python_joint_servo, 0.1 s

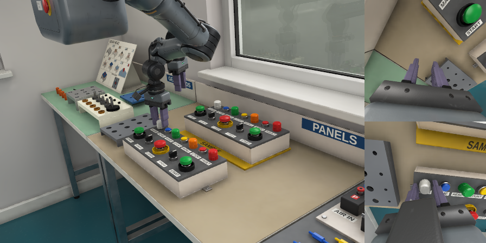R joints 51 -11 -96 74 -80 -37 156, 271 132 89, 0 0 -100, 29 -96 0, 38. L joints 83 44 -115 93 -60 -7 -102, 467 282 154, 0 0 -100, -87 -50 0, 34. Torso joints 589. Base. Camera -312 -1019 601, 47 80 -37, 84 -54 -10
right.servo_j([0.886, -0.191, -1.679, 1.287, -1.389, -0.654, 2.725])
right.gripper.move(0.038)
left.servo_j([1.448, 0.771, -2.005, 1.627, -1.055, -0.118, -1.772])
left.gripper.move(0.034)
torso.move(0.589)
base.move(0.000, 0.000, 0.000)

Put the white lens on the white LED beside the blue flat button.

right.servo_j([0.886, -0.196, -1.678, 1.282, -1.395, -0.655, 2.735])
right.gripper.move(0.043)
